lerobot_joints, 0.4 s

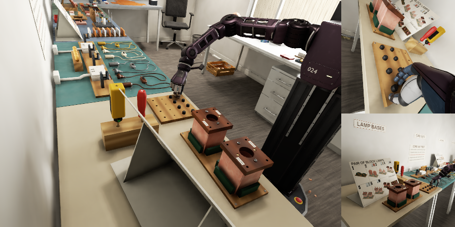R joints 75 79 -104 82 122 -32 -49, 462 -420 27, 0 0 -100, 87 49 0, 28, tips 13 19 105, 20 60 106, 5 59 105, -8 34 56, -18 33 50. Torso joints 627. Base. Camera 1048 235 519, -53 -63 -57, -81 58 10
{"j1.pos": 75.3, "j2.pos": 78.9, "j3.pos": -103.7, "j4.pos": 81.8, "j5.pos": 122.2, "j6.pos": -31.5, "j7.pos": -48.6, "grip.pos": 35, "thumb_x.pos": 12.7, "thumb_y.pos": 19.1, "thumb_z.pos": 104.6, "index_x.pos": 19.7, "index_y.pos": 60.0, "index_z.pos": 105.5, "middle_x.pos": 5.4, "middle_y.pos": 59.4, "middle_z.pos": 104.8, "ring_x.pos": -8.1, "ring_y.pos": 33.8, "ring_z.pos": 55.6, "little_x.pos": -18.1, "little_y.pos": 32.7, "little_z.pos": 50.5, "t1.pos": 627.1, "forward.pos": 0.0, "left.pos": 0.0, "turn_left.pos": 0.0}

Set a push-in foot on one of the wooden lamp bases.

{"j1.pos": 74.9, "j2.pos": 78.8, "j3.pos": -103.6, "j4.pos": 81.5, "j5.pos": 122.6, "j6.pos": -31.3, "j7.pos": -49.1, "grip.pos": 21, "thumb_x.pos": 12.9, "thumb_y.pos": 25.1, "thumb_z.pos": 104.6, "index_x.pos": 19.7, "index_y.pos": 54.0, "index_z.pos": 105.5, "middle_x.pos": 5.4, "middle_y.pos": 55.4, "middle_z.pos": 105.8, "ring_x.pos": -8.2, "ring_y.pos": 33.8, "ring_z.pos": 55.7, "little_x.pos": -18.0, "little_y.pos": 32.7, "little_z.pos": 50.0, "t1.pos": 627.1, "forward.pos": 0.0, "left.pos": 0.0, "turn_left.pos": 0.0}
